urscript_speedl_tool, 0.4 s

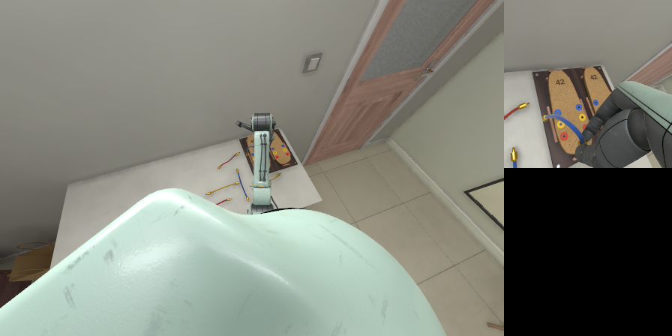R 29 701 506, -21 95 -22, 47 30 83, 0, tips 20 43 148, 21 70 150, 8 54 75, -14 51 68. Base. Head 43 60. Camera 1721, 0 87 50, 100 0 0

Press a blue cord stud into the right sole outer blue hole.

speedl(in_tool([0.021, 0.136, -0.048, 0.25, 0.66, 0.99]), a=5)
rq_move(255)
set_thumb([0.000, 0.000, 0.000])
set_index([0.000, 0.000, 0.000])
set_middle([0.000, 0.000, 0.000])
set_ring([0.000, 0.000, 0.000])
set_base([0.000, 0.000, 0.000])
set_head([0.00, 0.00])
